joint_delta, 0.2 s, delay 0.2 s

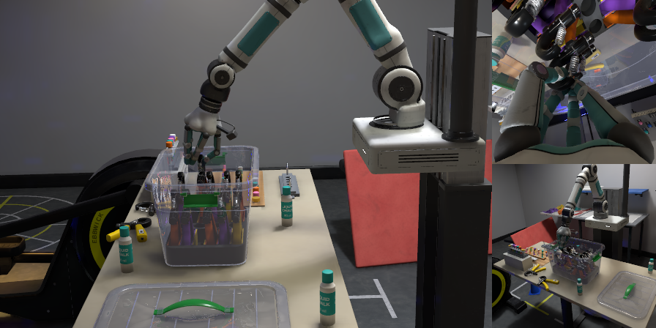R joints 0 21 116 -10 22 6, 621 -20 219, 36 -7 -93, 93 4 36, 15, tips 0 -29 147, 3 -4 149, 7 7 151, -5 6 151, -10 -5 148. Torso joints 691. Base. Camera 449 1919 718, 1 -97 -26, -100 0 -3

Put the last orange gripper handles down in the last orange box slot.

R499507497498498503485t500503499i494505496m492491495r507492495l507505496 B500500500
